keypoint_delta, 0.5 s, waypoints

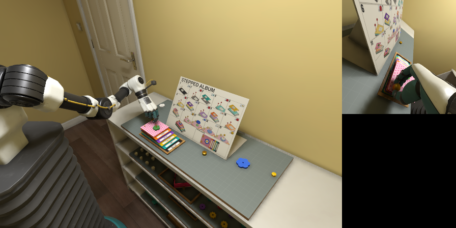R -157 672 969, -1 100 0, 61 0 -79, 16, tips 15 30 125, 24 60 126, 6 61 125, -10 43 56, -22 41 51. Base. Camera 1558, -5 56 83, 100 8 0

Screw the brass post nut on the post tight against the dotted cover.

R499499499477501467526501532t500496500i500507500m500506500r500498506l501498504 B500500500
